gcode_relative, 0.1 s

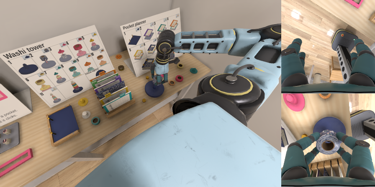R 329 -358 94, 1 -1 -100, -91 41 -1, 33, tips 19 -24 130, 19 25 131, -19 25 130, -19 -25 131. L 267 433 248, -1 1 -100, 34 -94 -1, 112, tips 19 66 131, 19 -66 131, -19 -66 131, -19 66 131. Base. Head -40 59. Camera 104 -43 557, 40 -33 -85, -64 -77 0

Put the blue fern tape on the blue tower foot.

T1 G91 G1 X0.1 Y0.3 Z-0.6 A-0.2 B0.2 C0.1 S17.9
